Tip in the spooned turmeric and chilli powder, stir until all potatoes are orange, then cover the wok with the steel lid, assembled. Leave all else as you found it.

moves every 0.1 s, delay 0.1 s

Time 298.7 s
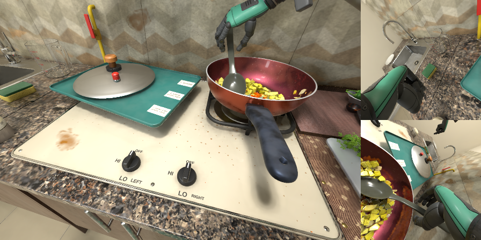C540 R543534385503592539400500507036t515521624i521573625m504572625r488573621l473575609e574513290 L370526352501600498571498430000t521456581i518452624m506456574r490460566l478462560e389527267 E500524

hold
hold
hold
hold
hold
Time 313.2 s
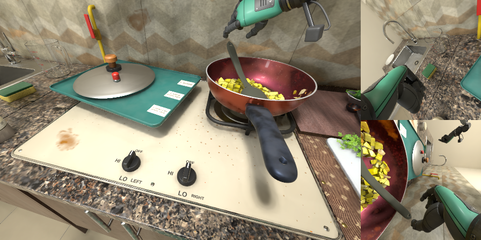C540 R545526385498562578400500497035t515512625i515580625m506543574r490540566l479539560e601519278 L370526352501600498571498430000t521456581i518452624m506456574r490460566l478462560e389527267 E500524

R504512516497498500500t500508499i500490499m500500498r500500498l500500499
R503510513498498500500t499500500i500499500m500501500r501500500l499500500
R503506507t500499500i500503500r500500501l500500501
R501502502499500500500r500500501l500500501
Rm500500501
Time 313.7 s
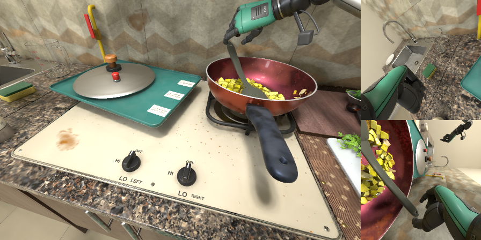C540 R547532392495567574400500493031t515515624i515577625m506544574r490540566l478539560e593521284 L370526352501600498571498430000t521456581i518452624m506456574r490460566l478462560e389527267 E500524

Ri500501500
R500500500
hold
hold
hold
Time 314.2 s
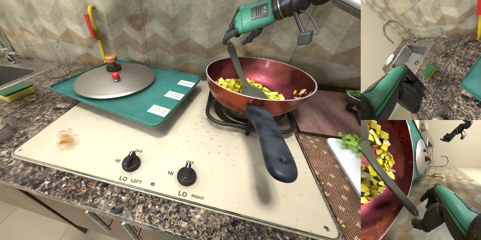C540 R547532393495567574400500494032t515514624i515579625m506544574r490540566l478539560e593521284 L370526352501600498571498430000t521456581i518452624m506456574r490460566l478462560e389527267 E500524

hold
hold
R501499500
R501498500
hold
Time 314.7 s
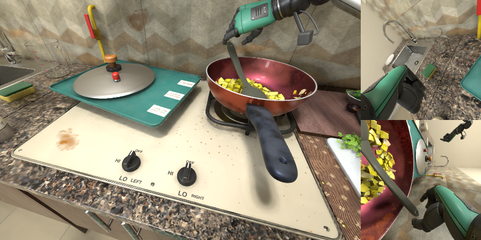C540 R547532393495567574400500494032t515514624i515579625m506544574r490540566l478539560e593521284 L370526352501600498571498430000t521456581i518452624m506456574r490460566l478462560e389527267 E500524

R500499499
hold
hold
hold
hold
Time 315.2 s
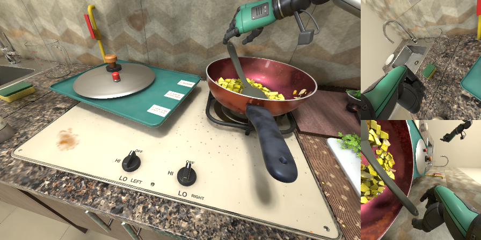C540 R548532393495567574400500494032t515514624i515579625m506544574r490540566l478539560e593521284 L370526352501600498571498430000t521456581i518452624m506456574r490460566l478462560e389527267 E500524

hold
hold
hold
hold
hold
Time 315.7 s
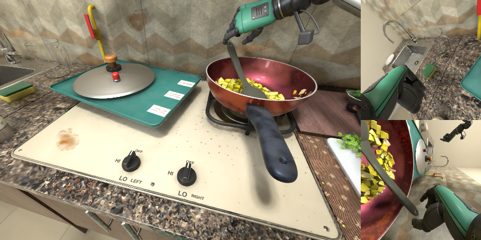C540 R548532393495567574400500494032t515514624i515579625m506544574r490540566l478539560e593521284 L370526352501600498571498430000t521456581i518452624m506456574r490460566l478462560e389527267 E500524

hold
hold
hold
hold
hold
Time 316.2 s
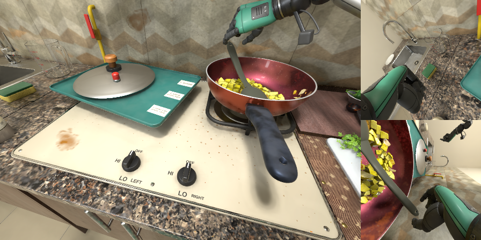C540 R548532393495567574400500494032t515514624i515579625m506544574r490540566l478539560e593521284 L370526352501600498571498430000t521456581i518452624m506456574r490460566l478462560e389527267 E500524

hold
hold
hold
hold
hold
